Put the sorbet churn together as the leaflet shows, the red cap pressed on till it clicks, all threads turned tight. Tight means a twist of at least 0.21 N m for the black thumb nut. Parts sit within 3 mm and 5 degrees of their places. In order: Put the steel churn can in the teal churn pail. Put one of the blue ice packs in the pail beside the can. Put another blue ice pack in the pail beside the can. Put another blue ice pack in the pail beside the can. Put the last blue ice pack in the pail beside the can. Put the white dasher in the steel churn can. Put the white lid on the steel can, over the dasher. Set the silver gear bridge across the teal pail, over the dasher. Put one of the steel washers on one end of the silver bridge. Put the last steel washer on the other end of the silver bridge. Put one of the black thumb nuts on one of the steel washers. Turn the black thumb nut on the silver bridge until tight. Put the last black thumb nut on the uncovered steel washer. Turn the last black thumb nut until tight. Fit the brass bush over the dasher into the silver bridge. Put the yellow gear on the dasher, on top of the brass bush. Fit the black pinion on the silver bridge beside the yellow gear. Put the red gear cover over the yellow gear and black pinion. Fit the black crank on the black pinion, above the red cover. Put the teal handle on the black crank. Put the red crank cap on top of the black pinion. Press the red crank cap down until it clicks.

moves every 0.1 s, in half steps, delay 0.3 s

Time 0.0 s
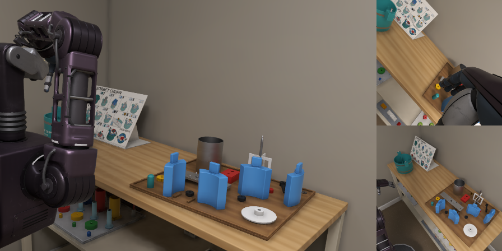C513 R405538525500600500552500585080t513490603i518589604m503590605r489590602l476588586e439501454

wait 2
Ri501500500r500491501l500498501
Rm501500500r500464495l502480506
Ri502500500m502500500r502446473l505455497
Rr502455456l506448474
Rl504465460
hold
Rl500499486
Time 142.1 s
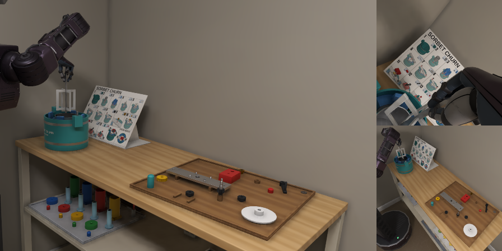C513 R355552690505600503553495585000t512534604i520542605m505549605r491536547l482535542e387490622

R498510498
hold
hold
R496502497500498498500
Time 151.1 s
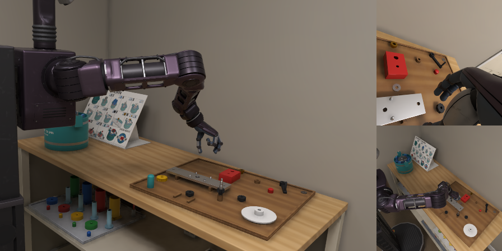C513 R529595564504600501599496511042t512512604i520567605m505567605r492534555l482533550e502520500

R589546395500520502500
R587544397500520502500
R585548398500520500500e498530481
R577550409500520500500
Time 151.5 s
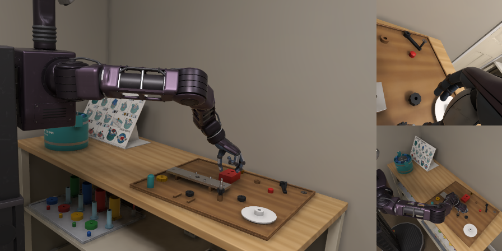C513 R547604543502600500600498496042t512512604i520567605m505567605r492534555l482533550e502529487

R555552437500514500500
R528550469
R508532491
hold
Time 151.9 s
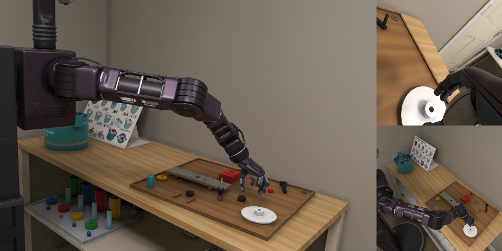C513 R564614524500600500599500483042t512512604i520567605m505567605r492534555l482533550e502535485

R496500501
hold
hold
R501512504
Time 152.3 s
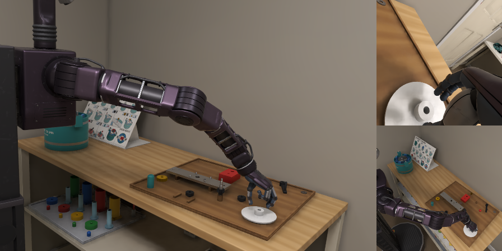C513 R566620522500600500598500481042t512512604i520567605m505567605r492534555l482533550e502538486

R503526507
R501534506
R498530502
R496518499
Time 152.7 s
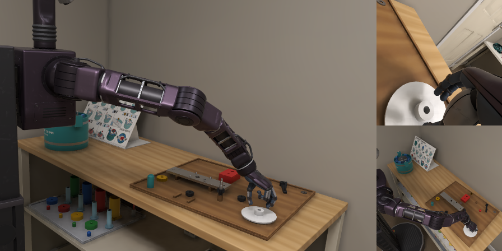C513 R566621522500600500598500482042t512512604i520567605m505567605r492534555l482533550e501540488

hold
hold
R498498502
hold
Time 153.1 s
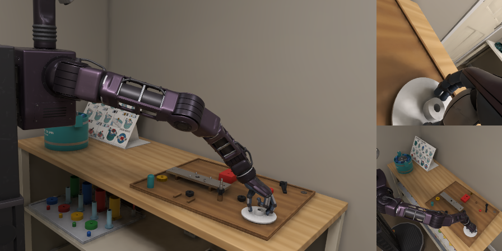C513 R567627522500600500598500481042t512512604i520567605m505567605r492534555l482533550e501544490

hold
Rt500506500i500496500m500495500
hold
Ri500496500
Rt500504500i500496500m500495500
Rt500504500i500496500
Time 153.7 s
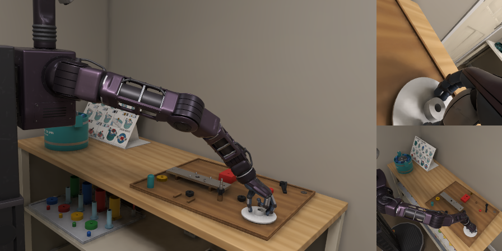C513 R567627522500600500598500482038t512514604i520565605m505565605r492534555l482533550e501544490

Rt500504500i500496500m500496500
Rt500504500i500496500m500495500
Rt500499500i500496500
Rt500499500i500496500m500501500
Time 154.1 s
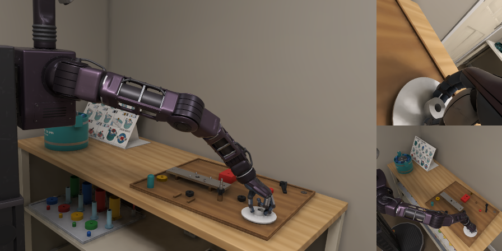C513 R567627522500600500598500482028t513519605i520560605m505559605r492534555l482533550e501544490

hold
Rt500502500i500500501m500499500
Rt501513497i500496499m500493498r500500499l500500499
Rt502524493i499491497m500488496r500500498l501500498
Rt503530489i498486495m499485494
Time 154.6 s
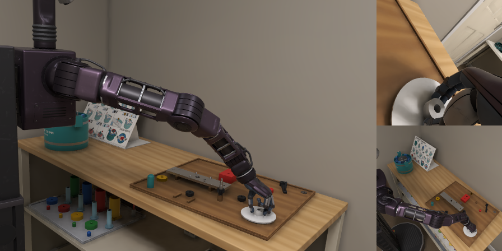C513 R567627522500600500598500482026t512518605i520556605m505559605r492534555l482533550e501544490

R498484502i498486495r500500498l501500498
R498458502t503528489i498485495m499485494r500500498l501500498
R498422500r500500498e508446471
R498390498r500500498l500500498
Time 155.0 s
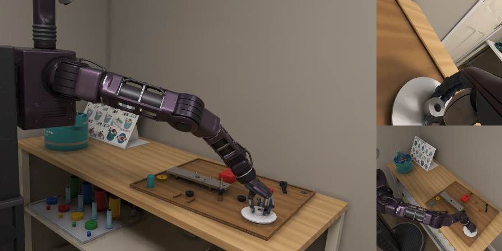C513 R567626522500600500598500482021t513522604i520556605m504555605r492534553l483533548e501543490

R496384499
R496398501r500500498l500500498
R496430501
R498464500
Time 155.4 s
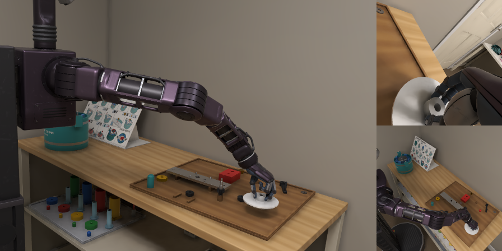C513 R567608522501600500598499482020t513522604i520556605m504555605r492534551l482533546e502532483

Ri497484494r500501498l500501499
hold
hold
hold
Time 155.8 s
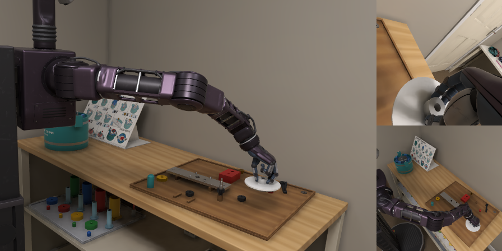C513 R567599522500600500598500482020t513522604i520556605m504555605r492534549l482533544e502528480

hold
Rt502528489r500501499l500501499 B500503502
B500512507
B500524515
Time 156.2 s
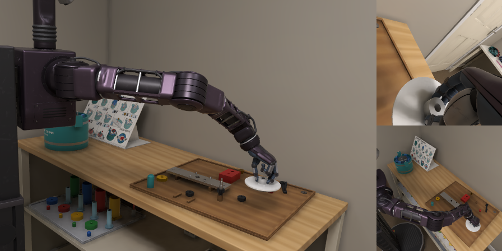C513 R567599522500600500598500482021t513522604i519556605m503555605r492535548l482534544e502528480

B499537524
B498547531
B498556536
B498561539
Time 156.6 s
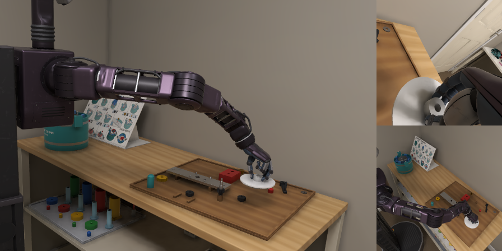C513 R561600536500600500599500486021t513522604i519556605m503555605r492536547l482535543e497527492

B497566542
B497566543
B498563541
Rt501528489m501487494 B498558538
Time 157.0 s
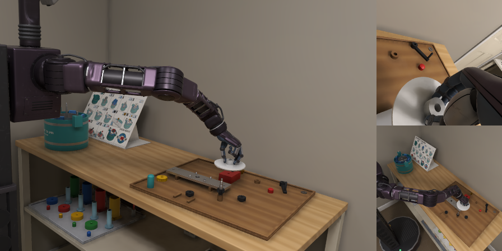C513 R539600575500600500600500497021t513522604i519556605m503555605r492536547l482535543e481528523

B498551533
B498542527
B499531520
B500518512
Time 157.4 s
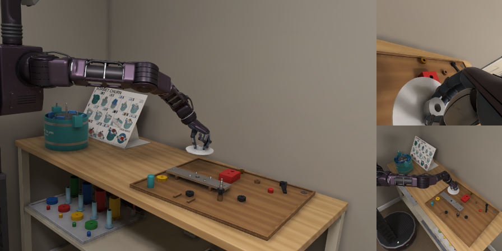C513 R514599610500600500600500508021t512522604i519556605m504555605r492536547l482535543e462528552

hold
hold
hold
hold
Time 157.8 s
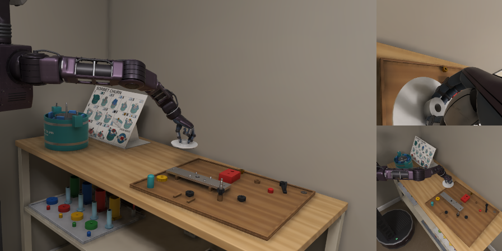C513 R503599622501600500599499512021t511522604i519556605m504555605r492536547l482535543e455528562

hold
hold
hold
hold
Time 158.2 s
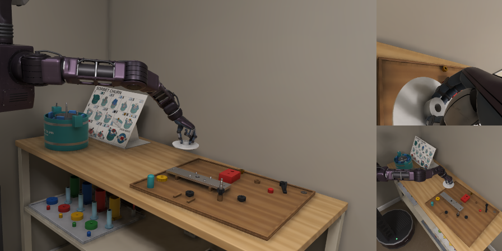C513 R504599621500600500599500512021t511522604i519556605m504555605r492536547l482535543e455528561

R482480507500494500500
R460464517500488500500
R424460534500476500500
R393468547500464500500
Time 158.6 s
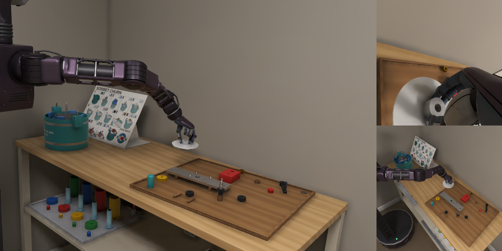C513 R503599622500600500599500513021t511522604i519556605m504555605r492536547l482535543e455527561

R375472555500458500500e498476498
R369474558500454500500e498480512
R366474562500454500500e496480522
R364474561500454500500e494482531
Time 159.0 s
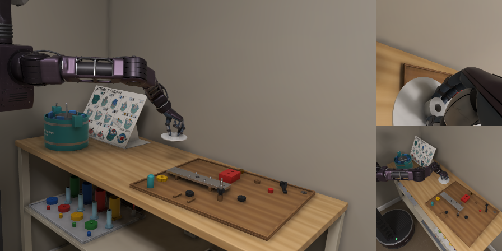C513 R486592630501600500594499534021t511522604i519556605m504556605r492536547l482535543e455523559

R364476561500454500500e492484539
R364474561500452500500t504527489e489482547
R366474562500454502500e486484554
R366474562500454502500e480482563
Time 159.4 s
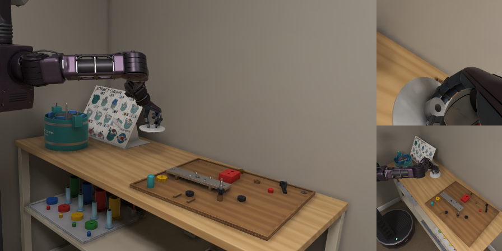C513 R460587642501600500580499561021t511522604i519556605m504556605r492536547l482535543e454519565

R366474562500454500500e475480568
R364474561500454500500e467480575
R366474560500454500500e463482574
R366474560500454500500e457482575
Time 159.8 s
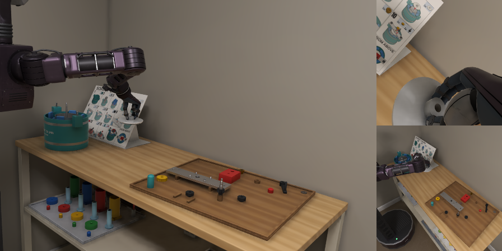C513 R434583654501600500557499582021t511522604i519556605m504555605r492536547l482535543e450516577

R366474560502454500500e451484576
R366474560500454500500e445486575
R366472562500454500500e439488574
R366474560500454500500e431490574
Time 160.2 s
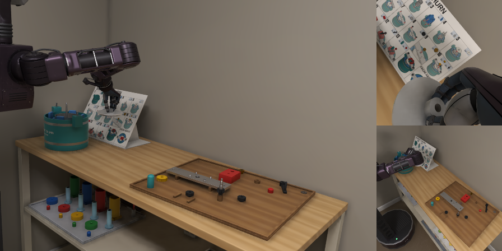C513 R408578666501600501529499596021t511522604i519556605m504555605r492536547l482535543e441512593

R366474560502454500500e425492571
R369474558502456500500e422494565
R373476557500458500500
R382478553500460500500
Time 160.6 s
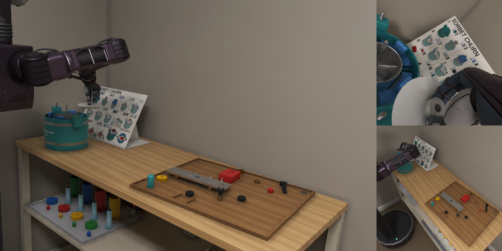C513 R383573678501600501498499600021t511522604i519556605m504555605r492536547l482535543e428510607

R407490541502468500500
R435500528502478500500
R467504514502488500500
hold
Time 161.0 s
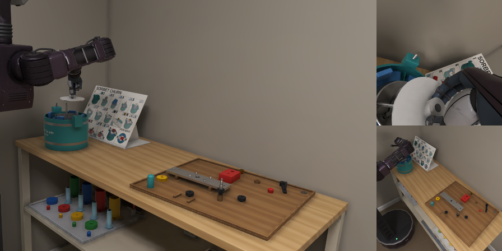C513 R360569688501600501472500596021t511522604i519556605m504555605r492536547l482535543e413512618

hold
hold
hold
hold
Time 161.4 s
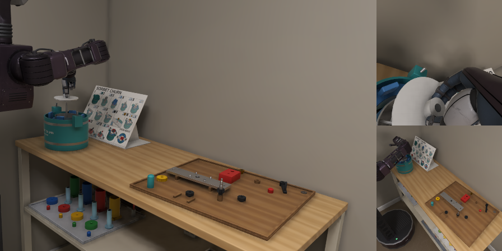C513 R356570690501600502466499594021t511522604i519556605m504555605r492536547l482535543e410513620

R500500498
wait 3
R498516498e503528505
R497530495500500498500e505542505
R497532495e505546505
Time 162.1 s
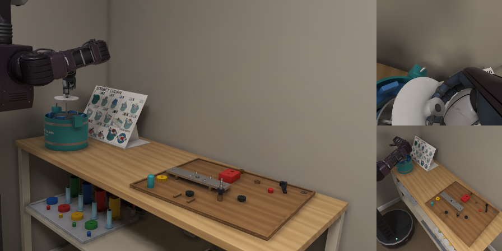C513 R356570690501600502467499594021t511522604i519556605m504555605r492536547l482535543e410513620

R498524498e504534503
R498518498t505528489e504528501
R498518498e502522500
R496512499e502520498
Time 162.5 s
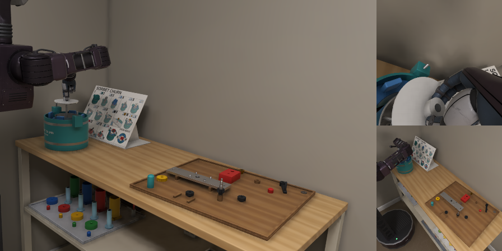C513 R356575690502600502467499594021t511522604i519556605m504555605r492536547l482535543e411521620

R496510499e504522503
hold
hold
hold
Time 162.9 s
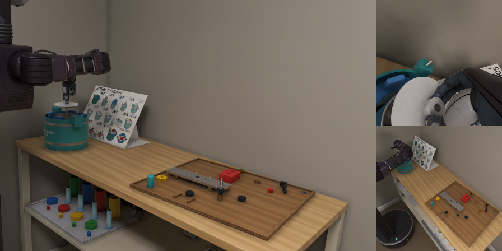C513 R356578690502600502467499594021t513522604i519556605m504555605r492536547l482535543e411526620

Rt502528490m500487495
hold
R498506500
R500516500
R500528500498500500500
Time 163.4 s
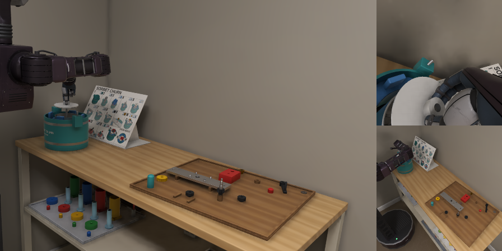C513 R356579690502600502467499594021t513522604i519556605m504555605r492536547l482535543e412526620

R500536500e498564498
R498534500e499568496
R500528500
R498518500
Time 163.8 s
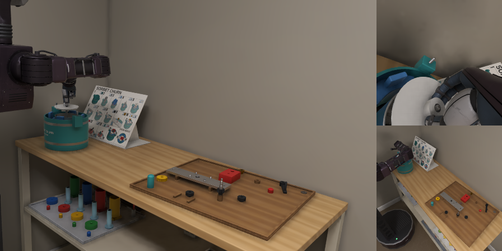C513 R356582690502600501467500594021t512522605i519556605m504555605r492536547l482535543e411531621

R496512497
R496508497
R498506500496500497500
R498506500494500497500
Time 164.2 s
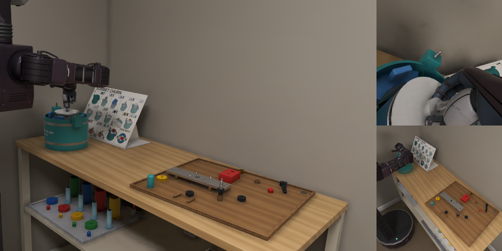C513 R356588690502600501467500594021t512522605i519556605m504555605r492536547l482535543e411538620

R498504500
R498504500498500500500
hold
R498502502
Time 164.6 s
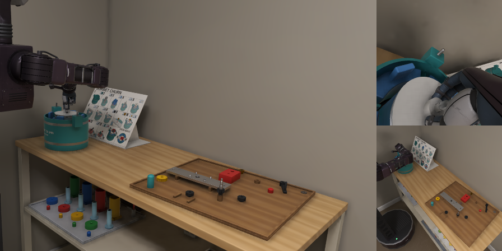C513 R356589690503600498467503594021t512522605i519556605m504555605r492536547l482535543e410538621

hold
hold
R498502498502500500500
R498504498504500501500
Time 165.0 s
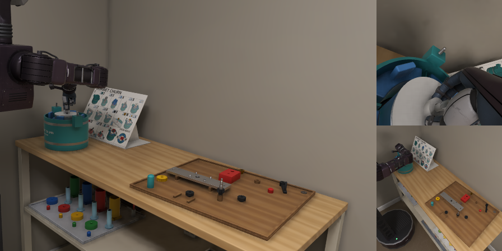C513 R356590690503600498467503594021t512522605i519555605m504555605r492536547l482535543e409538621

R499508496506500501500
R499506496e505518495
Re503514496
hold
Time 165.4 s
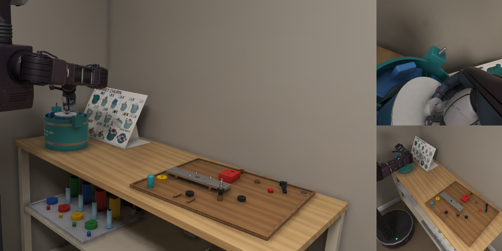C513 R356591690503600499467501594021t512522605i519555605m504555605r492536547l482535543e410539620

hold
Rt501515496i499492498m501493498
Rt500501500i500499500m500499500
Rt500498500i500502500m500502500
Rt500496500i500504500m499504500
Rt500492500i500509500m500509500r500500501l500500501
Rt500492499i500509500m501509499r500499504l501498502
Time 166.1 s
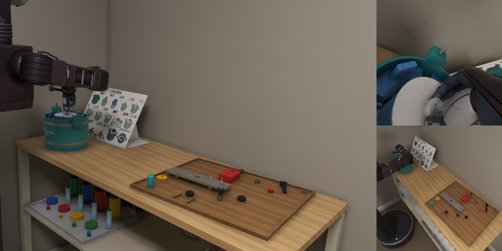C513 R356591690502600501467500594023t512520605i519556605m504556606r492536547l482535543e410541620

Rt500496500i501505500m501506500r500499503l500499504
Rm501502500r500499505l500499503
R500490498t501501500r500499504
R500472498i500499500r500499504l500500501
